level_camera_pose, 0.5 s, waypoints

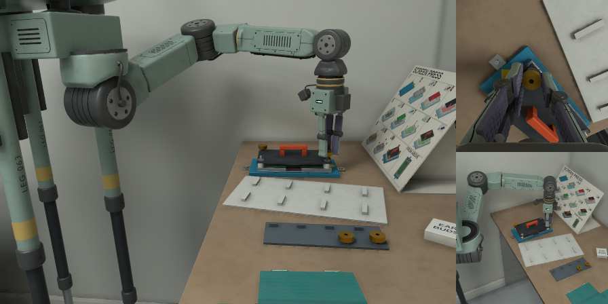R 236 266 877, 0 100 0, -74 0 -67, 23. Base. Camera 339, -1 29 96, 100 4 0
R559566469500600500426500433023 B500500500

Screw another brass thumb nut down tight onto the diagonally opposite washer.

R559568469500600500426500433015
